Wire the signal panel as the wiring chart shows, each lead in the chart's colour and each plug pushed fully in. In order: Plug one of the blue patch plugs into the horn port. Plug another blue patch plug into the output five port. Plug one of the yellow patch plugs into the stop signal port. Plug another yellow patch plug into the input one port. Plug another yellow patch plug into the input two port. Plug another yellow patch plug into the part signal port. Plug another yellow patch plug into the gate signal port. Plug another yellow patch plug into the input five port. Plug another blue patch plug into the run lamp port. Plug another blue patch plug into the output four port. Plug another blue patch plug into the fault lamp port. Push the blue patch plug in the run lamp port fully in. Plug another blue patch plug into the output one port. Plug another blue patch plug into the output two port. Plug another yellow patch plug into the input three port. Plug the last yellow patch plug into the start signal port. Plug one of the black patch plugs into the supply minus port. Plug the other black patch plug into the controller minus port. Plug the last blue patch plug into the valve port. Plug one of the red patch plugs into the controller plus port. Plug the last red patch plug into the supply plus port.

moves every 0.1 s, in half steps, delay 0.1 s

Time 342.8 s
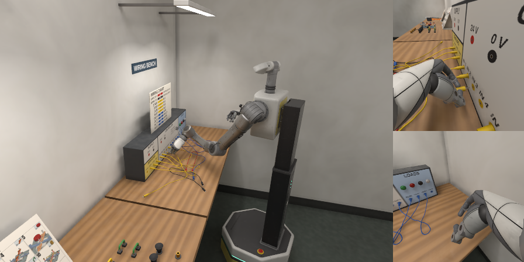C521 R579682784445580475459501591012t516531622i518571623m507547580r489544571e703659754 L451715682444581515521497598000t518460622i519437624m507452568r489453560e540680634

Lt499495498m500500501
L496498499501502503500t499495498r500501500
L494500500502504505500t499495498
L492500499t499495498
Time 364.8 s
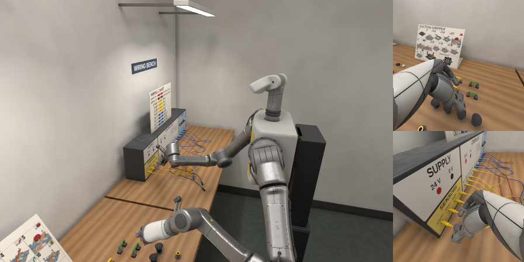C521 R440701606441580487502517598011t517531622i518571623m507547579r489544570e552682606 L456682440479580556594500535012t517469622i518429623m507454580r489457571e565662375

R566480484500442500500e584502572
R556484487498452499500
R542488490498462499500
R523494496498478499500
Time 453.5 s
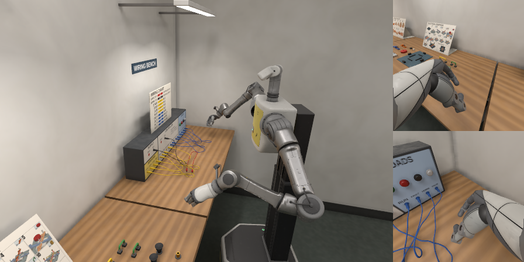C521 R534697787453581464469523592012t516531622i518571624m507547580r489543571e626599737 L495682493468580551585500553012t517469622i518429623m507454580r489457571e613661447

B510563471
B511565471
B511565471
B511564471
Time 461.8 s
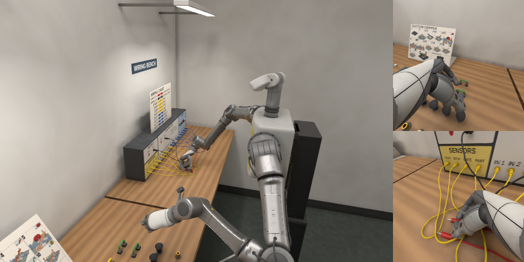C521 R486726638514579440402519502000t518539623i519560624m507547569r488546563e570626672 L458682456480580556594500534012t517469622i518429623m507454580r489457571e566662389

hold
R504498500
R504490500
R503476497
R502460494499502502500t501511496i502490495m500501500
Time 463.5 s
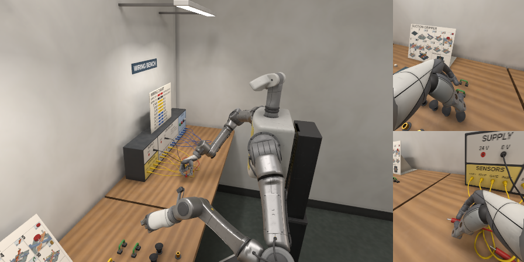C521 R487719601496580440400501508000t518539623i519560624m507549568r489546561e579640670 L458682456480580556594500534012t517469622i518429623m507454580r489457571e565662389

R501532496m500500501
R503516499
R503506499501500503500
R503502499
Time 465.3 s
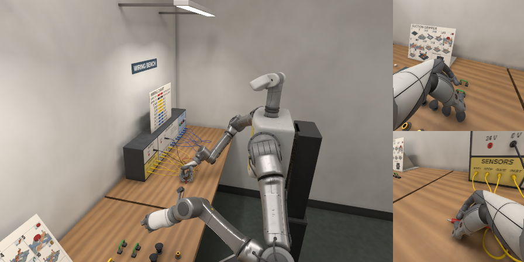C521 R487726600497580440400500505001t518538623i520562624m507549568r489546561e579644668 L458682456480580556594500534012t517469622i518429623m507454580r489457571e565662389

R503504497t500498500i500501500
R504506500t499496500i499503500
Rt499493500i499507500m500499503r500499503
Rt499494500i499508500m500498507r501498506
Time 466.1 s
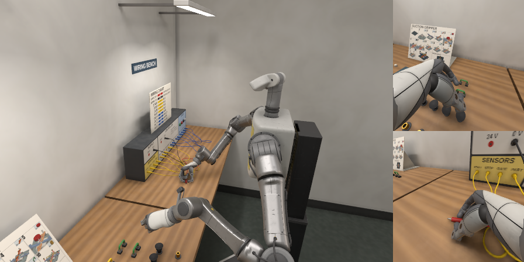C521 R487727600497580440400500505003t518537622i519565624m507547580r490544571e580645668 L458682456480580556594500534012t517469622i518429623m507454580r489457571e565662389

Rt500504500
Rt500499500i499500500
Rt500504499i501496498m500500499r500500499
Rt501508497i502492496m500500496r500500497
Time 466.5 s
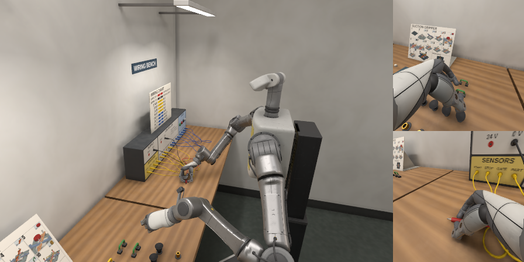C521 R487727600497580440400500505000t518538622i519563623m507547579r490544571e580645668 L458682456480580556594500534012t517469622i518429623m507454580r489457571e565662389

Rt501511496i502489495
Rt501511496m500500497r500500497
Rt501507498i501493497m500500497r500500497
Rt500506499i501495498m500500497r500500497
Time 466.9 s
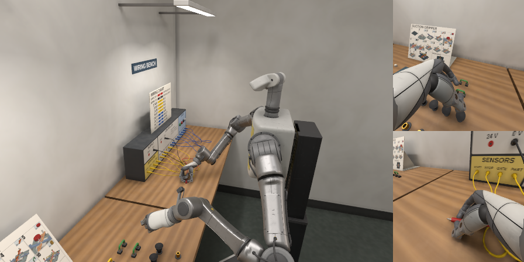C521 R487727600497580440400500505000t518539621i519562623m507547575r490544567e580645668 L458682456480580556594500534012t517469622i518429623m507454580r489457571e565662389

Rt500507498i501494497m500500497r500500497
R501498498t501509497i501492496m500500497r500501497
R501486498t501510496i502490495m500500497r500501497
R502470501t501509497i502492496m500500497r500501497
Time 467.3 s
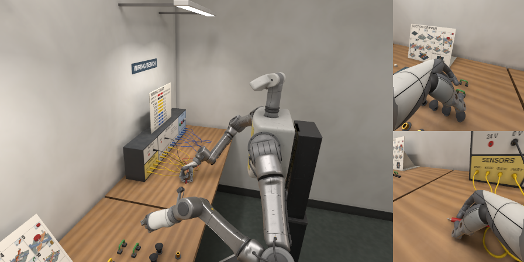C521 R487725600497580440400500505000t518540622i520562623m507547571r490545562e579644668 L458682456480580556594500534012t517469622i518429623m507454580r489457571e565662389

R505452504500506500500t500505498i500495498m500500497
R507432505499516497500t500504499i500496499m500501498r499501498
R510410512500534496500t500505499i500496498e518436526
R514398525500550496500t500506498i501494497e529432526
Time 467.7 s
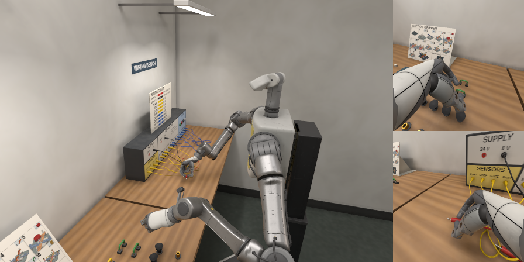C521 R488712602490580441402502519000t518539622i519562624m507548568r489546560e582634673 L458682456480580556594500534012t517469622i518429623m507454580r489457571e566661389

R516406549500556496500t501507497i502493496r500501500e538436523
R518420571498558495500t501509497i502492496e542440518
R516436587498558495500t501510497i502491496e544446514
R515448597498558495500t501511496i501490495e539450510
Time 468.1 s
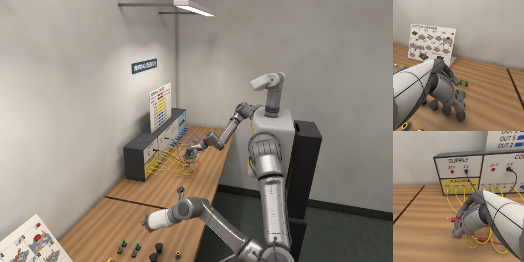C521 R490693617469580449419506559000t518540622i520562623m507548568r489547560e592620677 L458682456480580556594500534012t517469622i518429623m507454580r489457571e566661389

R514454599498558495500t501510496e531454507
R512456600497558497500t501511496i501489495e526456505
R501460601497558497500t501511496e507462503
R484466599497558497500
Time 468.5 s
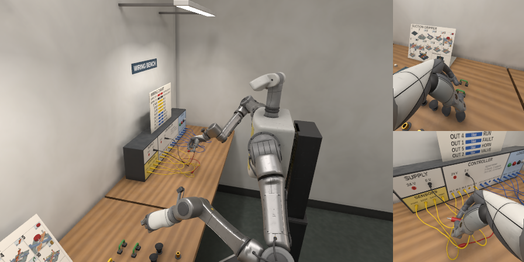C521 R492684639452580464452510587000t518540622i519562623m507548568r489547560e598610678 L458682456480580556594500534012t517469622i518429623m507454580r489457571e565661389

R458480591497558497500
R434496580497558497500
R413506566497560497500
R403512553496560499500e388582473
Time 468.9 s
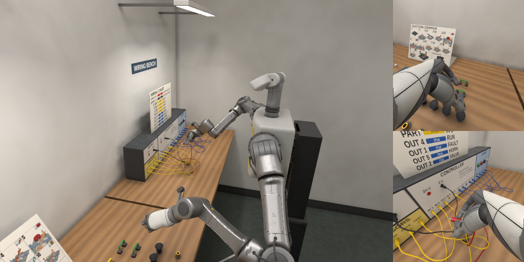C521 R478682658442580484494515599000t518540622i519562623m507548568r489547560e585616677 L458682456480580556594500534012t517469622i518429623m507454580r489457571e565662389

R397512541496558499500e387616454
R398514532496554499500e386630434
R412516525498536499500e405598435
R427512518
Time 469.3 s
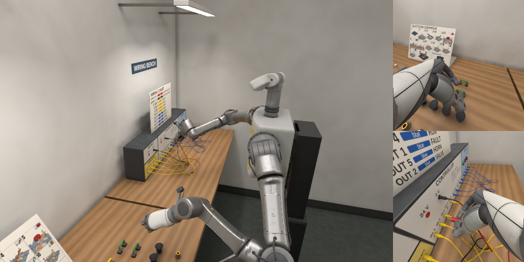C521 R454686667441581503530519594000t518540622i519562623m507548568r489547560e563638666 L457682456480580556594500534012t517469622i518429623m507454580r489457571e566661389

R450508513
R469506510
R481502506
R490500503t501509497i502491496
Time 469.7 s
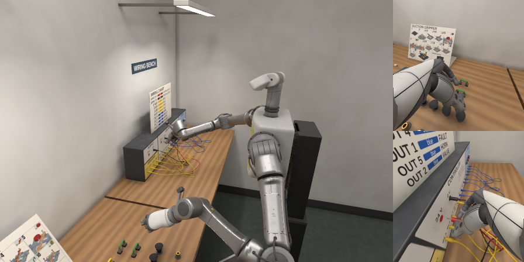C521 R448687669441581504530518594000t518540622i519562623m507548568r489547560e556640662 L458682456480580556594500534012t517469622i518429623m507454580r489457571e566661389

Rt500505498i501494497m500500499
Rt500504499i501495498
Rm500500501
Rm500500501
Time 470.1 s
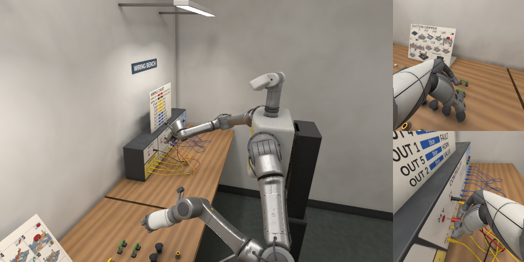C521 R447687669441581504530518594000t518539622i519562624m507548568r489547560e556640662 L458682456480580556594500534012t517469622i518429623m507454580r489457571e566661389

Rr500499501
hold
R500498500
R496498500500498496500
R492498499497496490500
R492498499
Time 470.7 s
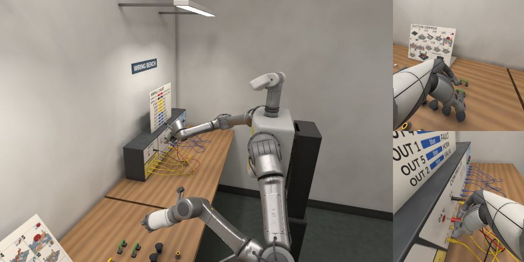C521 R446687669444583502529517594000t518539622i519562624m507548568r489546561e554639661 L458682456480580556594500534012t517469622i518429623m507454580r489457571e566661389

R495498502
R494496504
R492496504
hold
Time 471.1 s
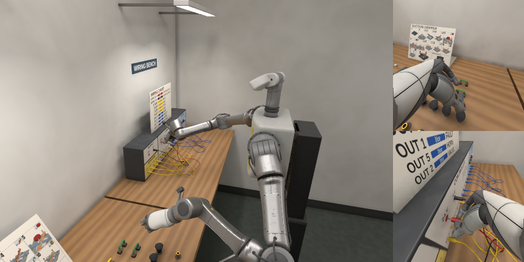C521 R444687670444583502529518594000t518539622i519562624m507548568r489546561e552639660 L458682456480580556594500534012t517469622i518429623m507454580r489457571e566661389

hold
Rt501506498
hold
Rt501507497i501494497r500501499
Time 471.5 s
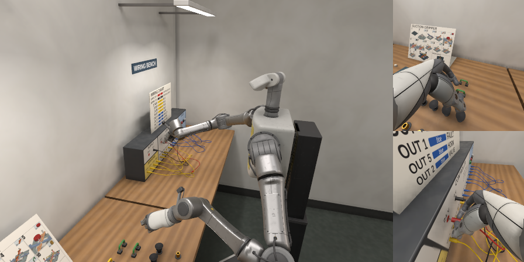C521 R444687670444583502529517594000t518539622i519562624m507548568r489546561e552639660 L458682456480580556594500534012t517469622i518429623m507454580r489457571e566661389

Rt501508497i501493497
Rt501511496i502490495
R500498500t501512495i502488494
Rt501512496i502489495
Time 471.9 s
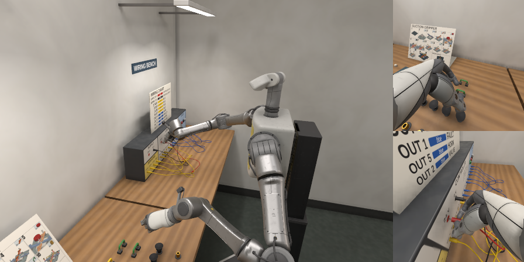C521 R444687670444583502529517594000t518540622i519562623m507548568r489547560e552639660 L458682456480580556594500534012t517469622i518429623m507454580r489457571e566661389

R497498501t502514494i503486493
R495498502t502517493i503484491
R492498504t502519491i503482489
R489500502t503522490i501480488m500500499
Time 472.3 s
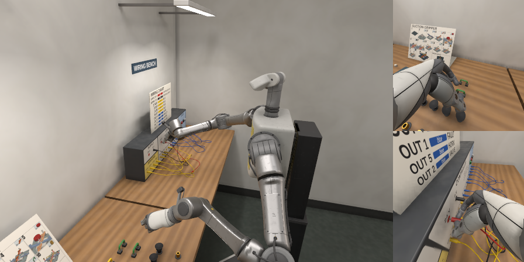C521 R443687670444583502529517594000t518540622i524561623m507548568r489547560e551639659 L458682456480580556594500534012t517469622i518429623m507454580r489457571e566661389

R486498503t503524488i500478486
R487500506t504525487i504477485
R490500505t504526487i505477486
R492500505t504526487
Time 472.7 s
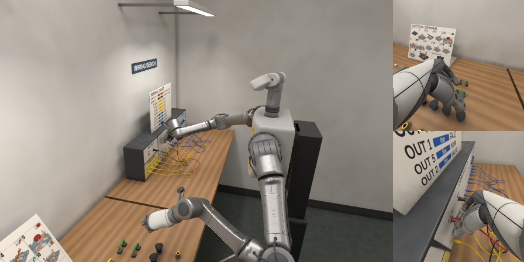C521 R441687670444583502529518594000t518540622i519561623m507548567r489547560e549639658 L458682456480580556594500534012t517469622i518429623m507454580r489457571e566661389

R494500504t504526487
Rt504526487i505478486
Rt504526487
Rt504526487
Rt504526487
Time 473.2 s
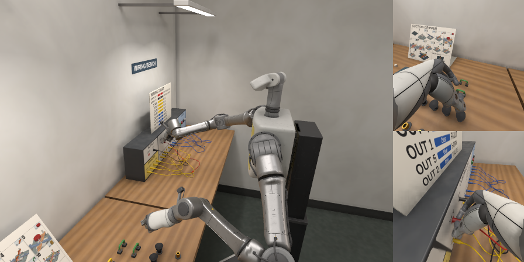C521 R441687671444583502529517594000t518540622i519560623m507548567r489547560e549639658 L458682456480580557594500534012t517469622i518429623m507454580r489457571e565661389

Rt504526487
R495500502t503520491i504483490
R497500501t501507497i501494497
R502500501t500499500i500501500e497492503
Re497496501
R503500499t500499500i500501500
R504498500t500499500i500501500
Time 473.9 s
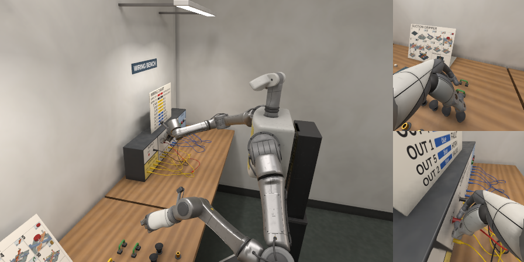C521 R441687671444583502529518594001t518538622i519563623m507548567r489547560e549639659 L457682456480580556594500534012t517469622i518429623m507454580r489457571e566661389

R506490500t500497500i500503500
R514472503t499493500i499507500m500499504r500499503
R527454502500498500500i499508500m500499506r500497506
R557454491500490500500i499505501m500500508r500497507e548474537
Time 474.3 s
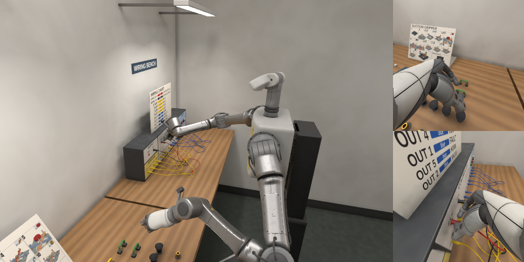C521 R445680670444583501528517595011t517532622i518570623m507547572r489545565e552637661 L457682456480580557594500534012t517469622i518429623m507454580r489457571e566661389

R585466483503480499500m500500507r500498507e582472550
R607480476506464500500m500500506e612468555
R616490471507450503500r500500503e636460553
R619502468506444502500e646452544
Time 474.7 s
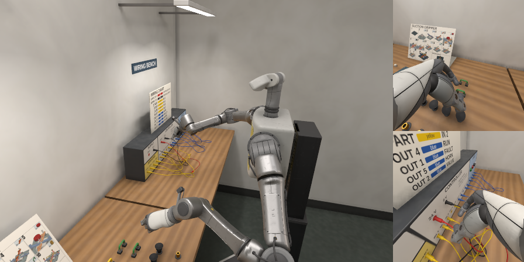C521 R468676664444582489499512599012t516531622i518571624m507547579r489543571e576629673 L458682456480580557594500534012t517469622i518429623m507454580r489457571e566661389

R617514462506444502500m500500501e639438533
R611528460505444504500
R607540459504444506500
R602552457504444506500
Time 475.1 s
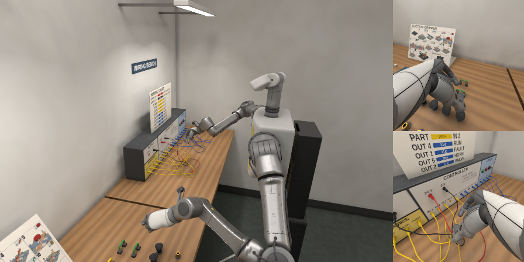C521 R489682656449582474464507593012t516531622i518571624m507547580r489543571e604617677 L458682456480580557594500534012t517469622i518429623m507454580r489457571e565662389

R596562455502442507500
R587578460502442507500
R574588468502444507500
R548590480500454506500
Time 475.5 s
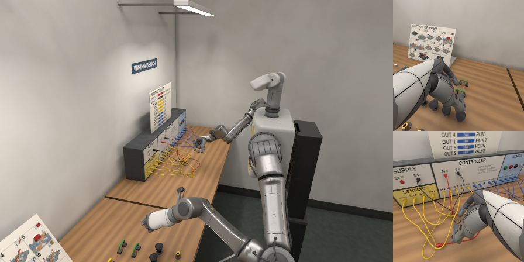C521 R507698647459581457428501570012t516531622i518571624m507547580r489543571e621619674 L458682456480580557594500534012t517469622i518429623m507454580r489457571e565662389

R527582491499468504500
R512560496499482502500
R505536498
R505518498
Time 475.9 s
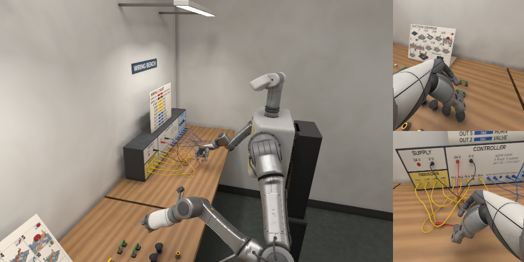C521 R511711646465580451418500558012t516531622i518571624m507547580r489543571e625631670 L458682456480580556594500534012t517469622i518429623m507454580r489457571e565662389

hold
R502500501
hold
hold
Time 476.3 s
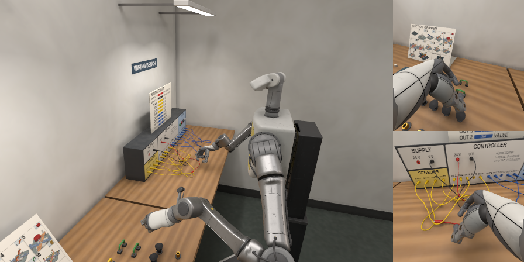C521 R511712646465580451419500558012t516531622i518571624m507547580r489543571e625632670 L458682456480580556594500534012t517469622i518429623m507454580r489457571e565662389

hold
R488510493500496500500t500503501i500496500
R472526490500492500500t500501500i500498499
R462538488500490500500t500505499i501494498m500500499r500500499
R464542489500490500500t500502500i500498500m500500501r500500501
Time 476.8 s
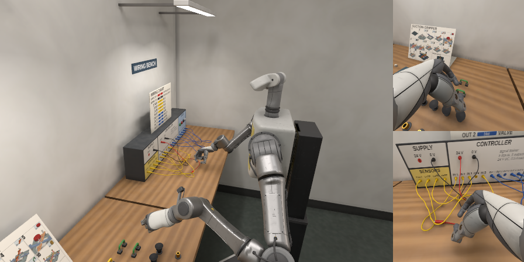C521 R505718644468580449416500554008t517533622i518568623m507547580r489543571e619638670 L458682456480580556594500534012t517469622i518429623m507454580r489457571e565662389

R476538491t500503500i500498500m499500500r501500500
R491532495t500507498i501494498m500500498r500500498
R501522498t500500501i500500501m500500501r501500500
R503518499t500498501i500501501m500500501r500500501
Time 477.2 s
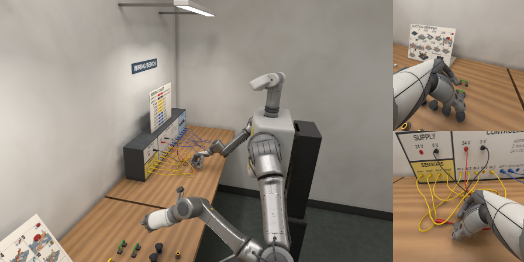C521 R502725643469580448414500552001t518538621i519564622m507547579r489543570e615645668 L458682456480580556594500534012t517469622i518429623m507454580r489457571e565662389

R501510498
R501504498
Rt500501500i500498500
R502502501t500504500i500495500
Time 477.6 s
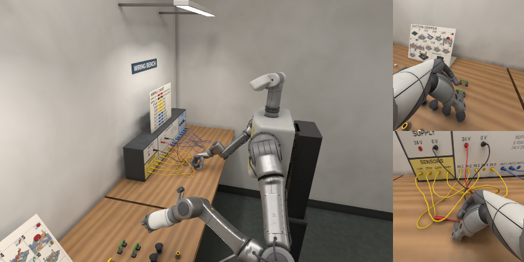C521 R502727643469580448414500552004t517536622i519565624m507547580r489543571e615646667 L458682456480580556594500534012t517469622i518429623m507454580r489457571e565662389

hold
Rt500504500i500495500
Rt501504500i501495500
hold
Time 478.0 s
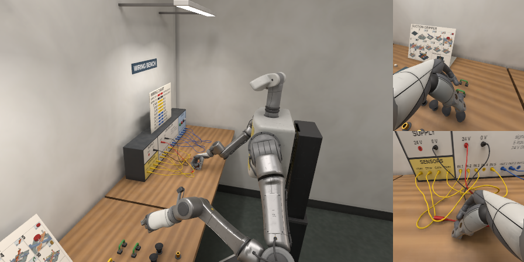C521 R502727643469580448414500552000t518540622i519560624m507547580r489543571e615646667 L458682456480580556594500534012t517469622i518429623m507454580r489457571e565662389

Rt501504500i501496500
Ri500496500
Rt500504501i500496500
Ri500495499
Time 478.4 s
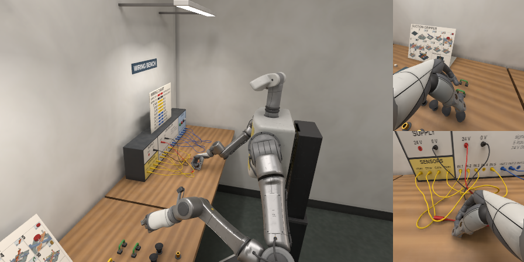C521 R502727643469580448414500552000t518542623i520557624m507547580r489543571e615646667 L458682456480580556594500534012t517469622i518429623m507454580r489457571e565662389

Rt500502499i500497498
R504498501t501508497i502492496m500500498r500500498
R508492507t501512495i502488493m500500496r500500497
R516492519t502514494i503486492r500500497
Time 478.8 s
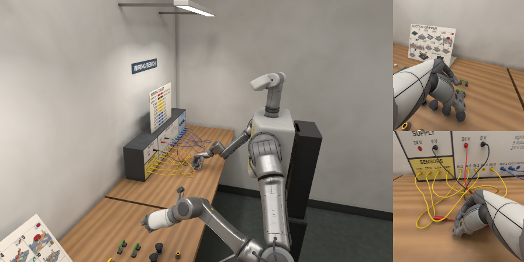C521 R503726644469580448414500552000t518542623i519556624m507547577r489544569e616645667 L457682456480580556594500534012t517469622i518429623m507454580r489457571e565662389

R526496529t501510496i502490495m500500497r500500497
R530500535t501507498i502493497m500500497r500500497
R529500536t501507498m500500497r500500497
R529500536t501507497i501493496m500500497r500500497
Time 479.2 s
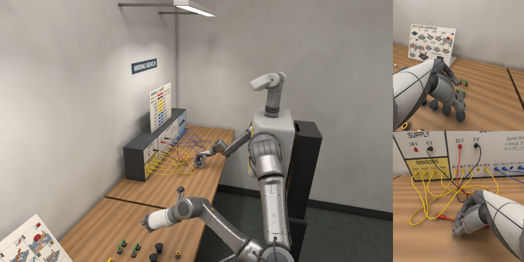C521 R508726651469580448414500552000t518543623i520556625m507547574r489544566e621644667 L458682456480580556594500534012t517469622i518429623m507454580r489457571e565662389

R528500534t501507497m500500497r500501497
R523500525t501507497m500500497
R515500516t501507497r500501498
R508500507t500502498i501498497m500500501r500500501
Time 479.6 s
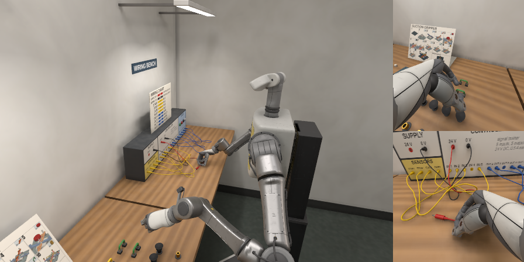C521 R513726657469580448415500552000t518542623i519556625m507547570r489545563e625644666 L458682456480580556594500534012t517469622i518429623m507454580r489457571e565662389

Rt499494499i499508499m500500502r500499506
Rt498489500i498514500m500500508r500499509
Rt498489500i498514500
Ri499508500
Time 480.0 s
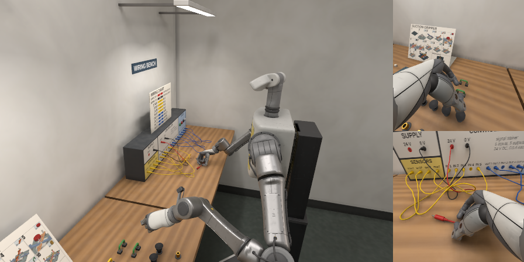C521 R513726657469580448415500552009t517533622i518569624m507547577r489544571e625644666 L458682456480580556594500534012t517469622i518429623m507454580r489457571e565662389

Rt500498500i500502500m500500502
Rm500500502
hold
hold
R503494499500498500500
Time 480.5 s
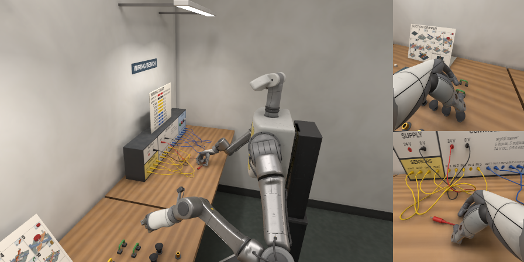C521 R513726657469580448414500552012t516531622i518571624m507547580r489544571e625644666 L458682456480580556594500534012t517469622i518429623m507454580r489457571e565662389

R504474495500494500500
R503454491500490500500
R506460485500490500500
R507476481500492500500
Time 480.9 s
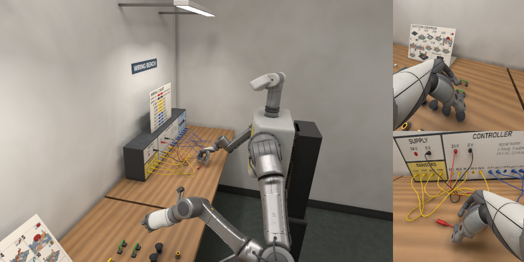C521 R514720655472580447412500547012t516531622i518571624m507547580r489544571e625637669 L458682456480580556594500534012t517469622i518429623m507454580r489457571e565662389

R507490488
R502496494
R501498498
hold
hold
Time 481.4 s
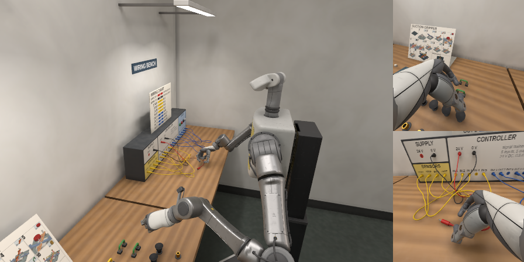C521 R514718654473580446411500545012t516531622i518571624m507547580r489544571e625635669 L458682456480580556594500534012t517469622i518429623m507454580r489457571e565662389

R495500485500506500500
R485504471500512500500
R480510463502516501500
R479516460502518501500e486528493
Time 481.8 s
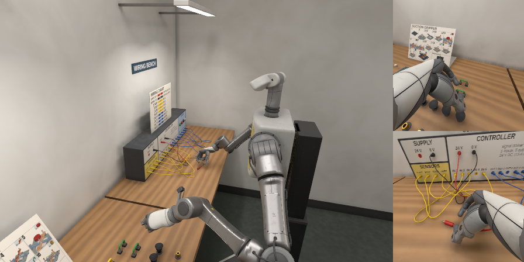C521 R511720649469580449415500552012t516531622i518571624m507547580r489544571e624638668 L458682456480580556594500534012t517469622i518429623m507454580r489457571e565662389

R485522471500512500500e486528493
R492524486e491528490
R500522496e497522490
R503518499e499518491
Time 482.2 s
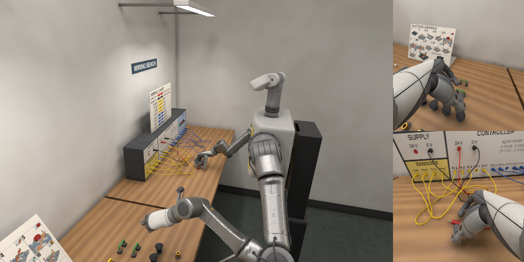C521 R509726645466580450417500556012t516531622i518571624m507547580r489544571e622644666 L458682456480580556594500534012t517469622i518429623m507454580r489457571e565661389

R503510499e500512496
R503504499e499506497
Re498502499
hold
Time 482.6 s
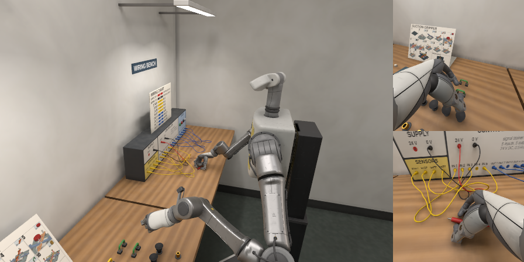C521 R509727645466580450417500556012t516531622i518571624m507547580r489544571e623646665 L458682456480580556594500534012t517469622i518429623m507454580r489457571e565661389

hold
R500502500t500503500i500496500
Rt500504500i500495500
Ri500495500
R503500499t501504500i501495500
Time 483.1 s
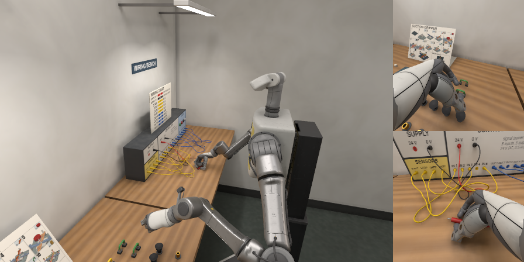C521 R509727645466580450417500556006t517534622i518566624m507547580r489544571e622646665 L458682456480580556594500534012t517469622i518429623m507454580r489457571e565662389

Rt501504500i501495500
Rt501504500i501495500
Rt500504500i500495500
Rt500501500i500498499
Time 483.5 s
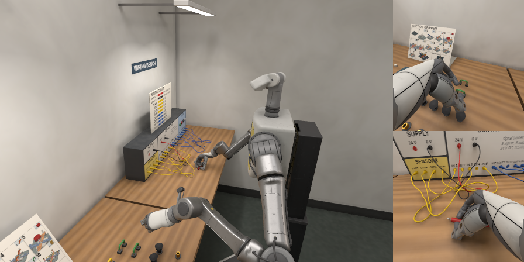C521 R509727645466580450417500556001t517537622i519562624m507547580r489544571e622646665 L458682456480580556594500534012t517469622i518429623m507454580r489457571e565662389

Rt500505498i501494497m500500498r500500497
Rt501510496i502490494m500500496
Rt500507497i501493496r500500497
Rt500503499i500497498m500500497r500500497
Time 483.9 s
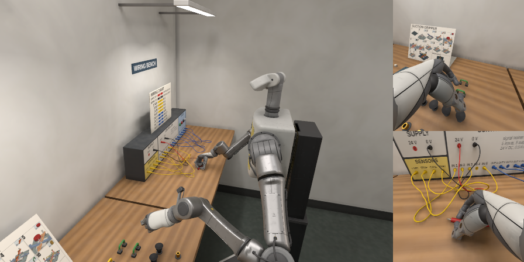C521 R509727645466580450417500556000t518538621i519561623m507547576r489544568e623646665 L458682456480580556594500534012t517469622i518429623m507454580r489457571e565662389

Rt500503499m500500497r500500497
Rm500500497r500500497
Rt500504499m500500497r500501497
Rt500504499m500500497r500501497
